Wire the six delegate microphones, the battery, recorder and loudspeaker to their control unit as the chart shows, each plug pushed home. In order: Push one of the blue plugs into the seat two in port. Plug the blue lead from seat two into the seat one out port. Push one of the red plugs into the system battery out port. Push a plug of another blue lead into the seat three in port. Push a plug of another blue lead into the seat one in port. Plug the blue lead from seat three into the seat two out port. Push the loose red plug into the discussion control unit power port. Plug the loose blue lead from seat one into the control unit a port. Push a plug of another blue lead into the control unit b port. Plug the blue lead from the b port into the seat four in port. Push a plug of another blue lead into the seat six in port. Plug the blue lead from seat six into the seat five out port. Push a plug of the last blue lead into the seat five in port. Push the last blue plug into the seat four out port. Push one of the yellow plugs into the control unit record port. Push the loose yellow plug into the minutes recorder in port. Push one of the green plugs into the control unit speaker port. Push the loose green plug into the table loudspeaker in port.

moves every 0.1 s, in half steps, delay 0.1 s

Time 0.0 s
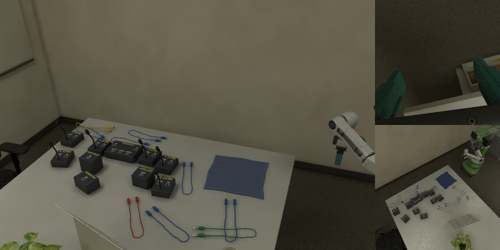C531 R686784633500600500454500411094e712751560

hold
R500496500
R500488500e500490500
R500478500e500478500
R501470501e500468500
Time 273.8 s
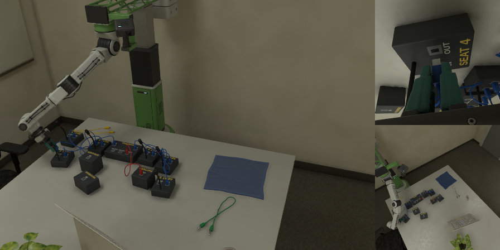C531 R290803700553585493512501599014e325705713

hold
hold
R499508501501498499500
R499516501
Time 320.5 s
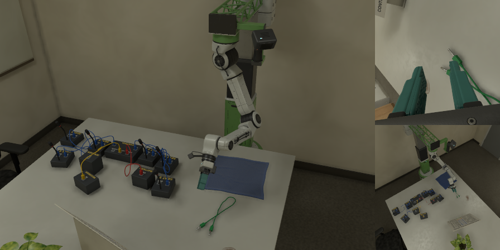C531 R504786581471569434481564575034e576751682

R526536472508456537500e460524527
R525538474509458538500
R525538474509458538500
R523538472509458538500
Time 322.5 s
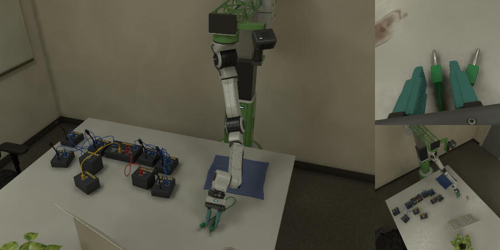C531 R515821557475562425405500532034e554753674

hold
R500502500
hold
R500500500500500500466
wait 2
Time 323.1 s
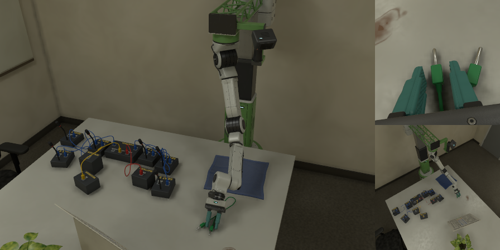C531 R515823556475562425405500532034e554752672

hold
hold
hold
hold
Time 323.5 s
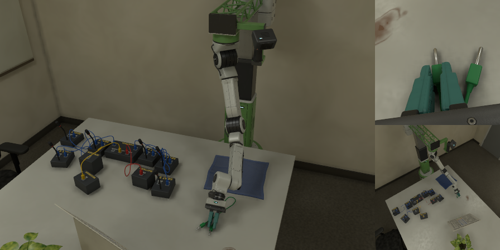C531 R515823556475562425405500532015e554752672

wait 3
R500496500
R500488500
R500474500500502500500
R499462501
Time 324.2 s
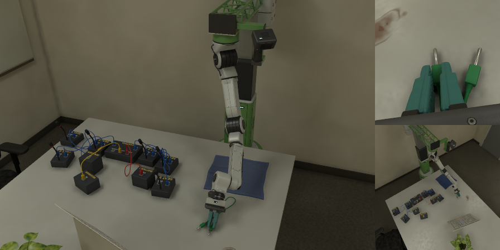C531 R515822556475562425405500532014e554752672

R500448500500504500500
R500438500499506501500
R499428499499508501500
R497418500499512501500e518504510
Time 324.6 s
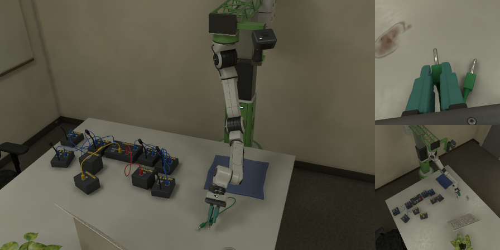C531 R515812556472561426406500535014e555755677

R496408501497516500500e523498503
R496398501497520500500e524494496
R493388501499528501500
R493382501497534503500
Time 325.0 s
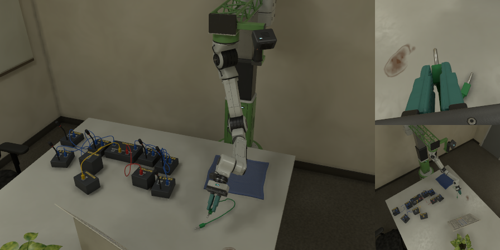C531 R514793557464560428411500545014e559755678

R493372501497540503500
R493366504497544503500e544458450
R494360506496548504500e547444439
R497356508497552506500e544434430
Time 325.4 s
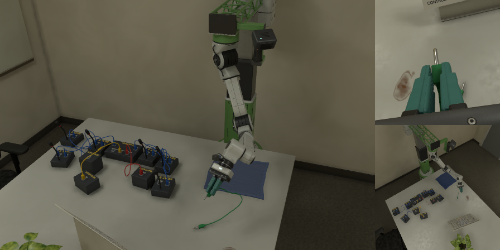C531 R513766557445558440426500567014e567749671

R507350507497552506500e539422425
R522348506497550506500e536412424
R545350507498544507500e537408434
R565354510498536507500e540408443
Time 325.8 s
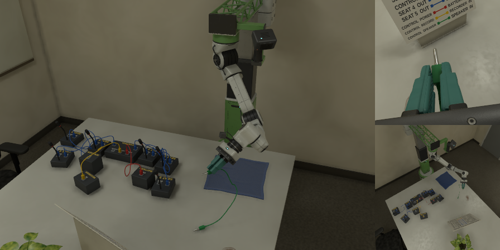C531 R514740559428555459451500587014e575734656

R585362511498526504500e543412459
R600372512498518504500e547416471
R613382517
R621392520500500503500
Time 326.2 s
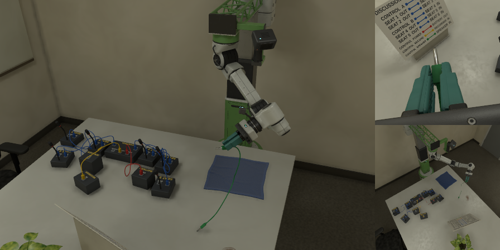C531 R532707561417552478474500597014e584715647

R628406527499492501500
R635418532499486501500
R639430542500482500500
R639440547501478501500e570472550
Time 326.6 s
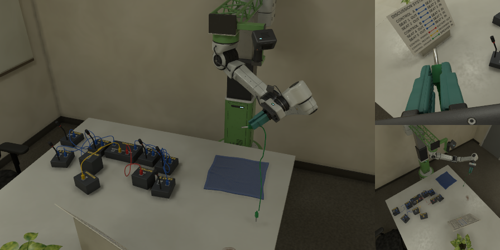C531 R559686567418550473470501595014e597704650

R636454556500474500500
R634464563500472500500
R628478568500472500500
R624488572500474500500e562500582
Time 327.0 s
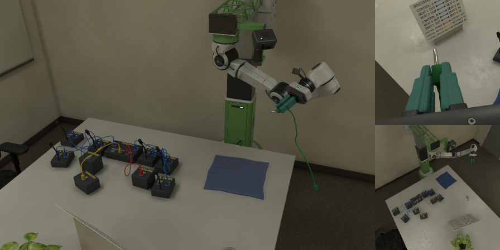C531 R588676578424550459453500588014e611700661

R616494578500474500500e559502588
R607496580500474500500e545508582
R596498580500474500500e540508586
R590498580500476500500e535506586
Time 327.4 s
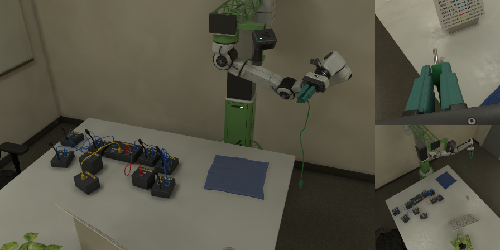C531 R613674594433550445436500577014e622702679

R582498580500478500500e526508577
R572500575501480499500
R562500571503480500500e514508564
R554498568501482501500e515502571
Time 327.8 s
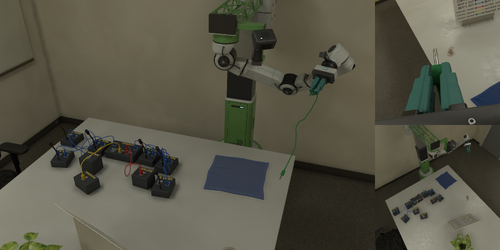C531 R631674611444550434424501565014e628704695

R544500560500486500500e511502564
R538500555500488500500e506504550
R530500543500490500500
R523498536500490500500
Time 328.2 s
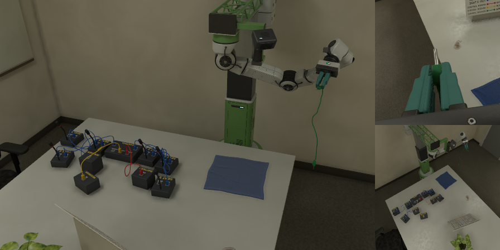C531 R641674624452550428417500556014e630704708

R515498524
R510500516500496500500
hold
hold
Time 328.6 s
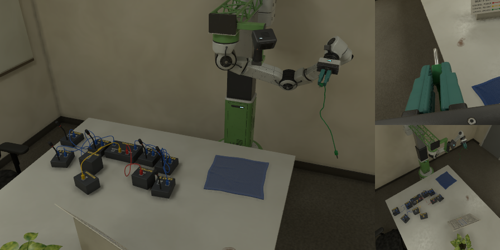C531 R645674630455550426414500552014e630705712

hold
hold
hold
hold
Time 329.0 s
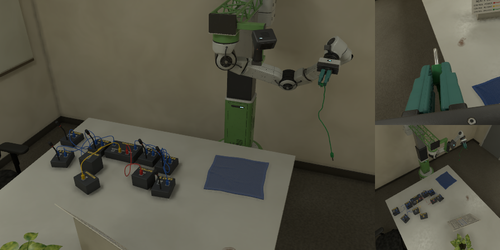C531 R645674630456550426414500551014e630705713

hold
B500498500
B500493500
R499498501 B500487500
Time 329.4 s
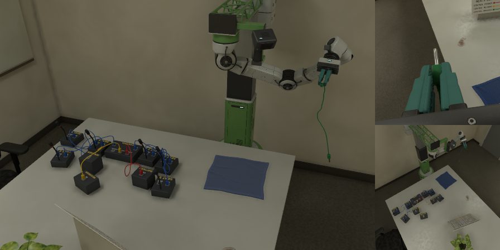C531 R645674630456550426414500551014e630705713

B500482500
B500478500
B500473501
B500467501
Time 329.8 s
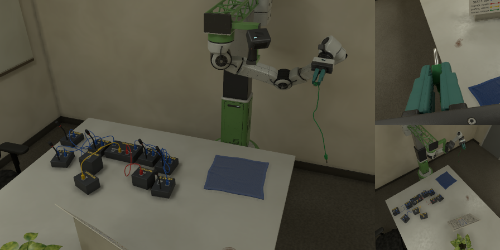C531 R638674633456550426414500551014e623705716

B500462500
B500458500
B500455501
B500451501
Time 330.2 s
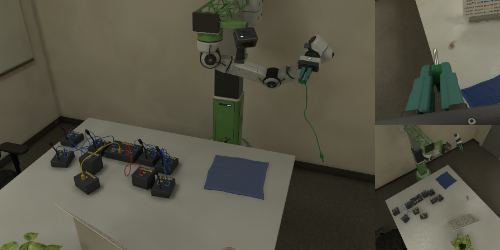C531 R622674639456550425414500551014e608705722

B500446500
B501443500
B501441501
B500438501
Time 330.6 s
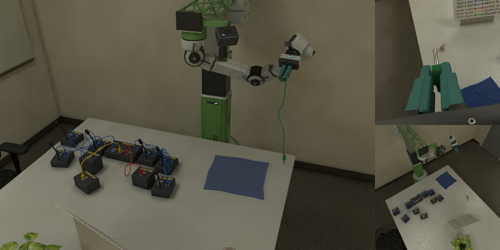C531 R600674648456550425414500551014e586705730

B500435501
B500434501
B500433500
B500432500
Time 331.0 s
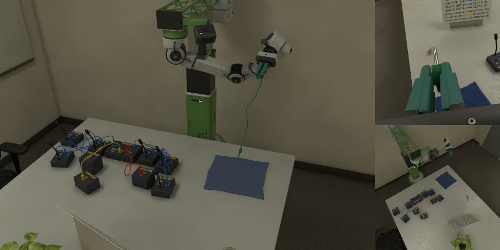C531 R574674658456550425414500551014e559705741

B500431501
B500430501
B500431501
B501431501
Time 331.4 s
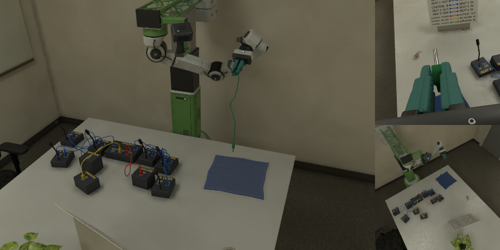C531 R550674668456550425414500550014e531705752

B501432501
B500434501
B500436500
B500438500
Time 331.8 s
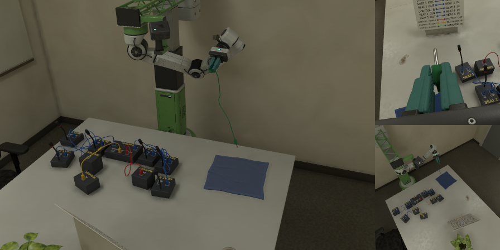C531 R518674680456550425414500550014e503705763

B500440501
B500443501
B500446500
B500450500
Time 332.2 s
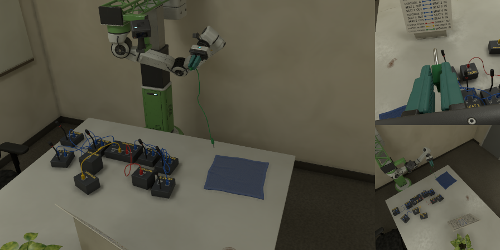C531 R493674690457550425413500550014e478705772

B500454501
B500458501
B500462500
B500467500
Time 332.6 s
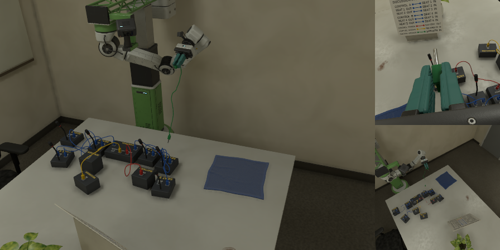C531 R474674697457550425413500550014e458705780

B500472501
B500476500
B500481500
B500487500
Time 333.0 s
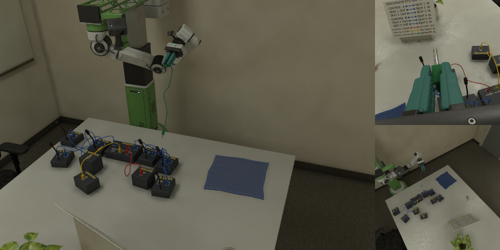C531 R463674702457550425413500550014e446705784

B500493500
hold
hold
hold
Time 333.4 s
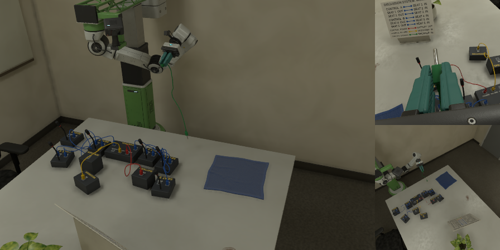C531 R459674703457550425413500550014e443705786

hold
R503500500500498500500
R506500500499496501500
R513498499496490501500
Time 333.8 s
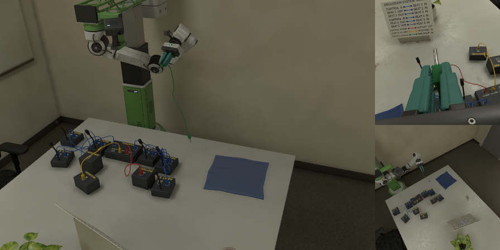C531 R459674703457550425413500549014e443705786

R518498496494482503500
R527496496493476504500
R534498495491472503500
R540498495491468503500
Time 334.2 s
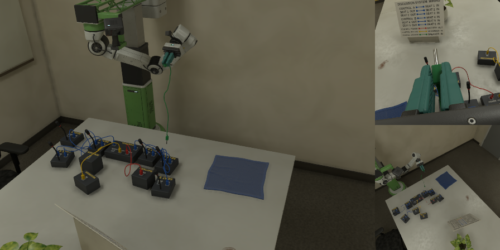C531 R463674703465546418408500539014e442708787

R543496495489464503500
R547496497489462503500
R548496498487462501500
R548498498489462500500e488524517
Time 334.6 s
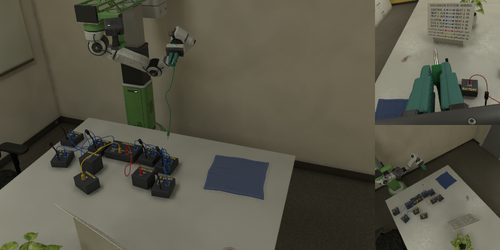C531 R471673702483540410402500518014e440713790

R547498500489462500500e488522517
R542496501489466500500
R538496502490470498500
R534498504493474498500
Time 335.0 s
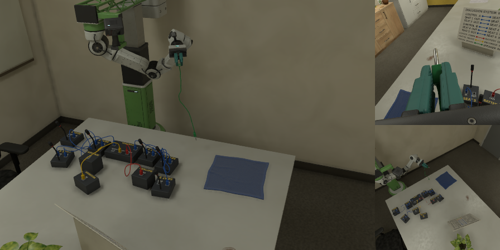C531 R482673701511531406401500488014e437718793

R527498505493478498500
R517498503496484498500
R510498502497488500500
R504498502
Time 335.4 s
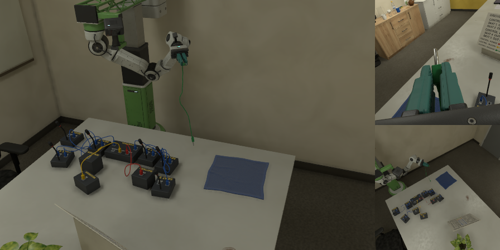C531 R488673702527527407404500472014e435721793

hold
hold
hold
hold
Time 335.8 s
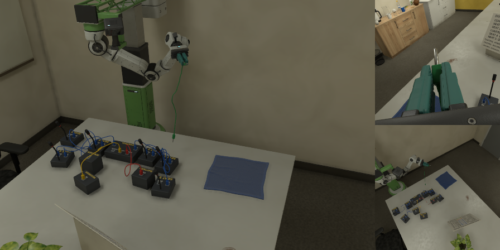C531 R488672702529526408405500469014e435722793

R497530500501502499500
R492564500503506500500e474538508
R477596499508514503500e466548510
R462612500515522505500e466546510
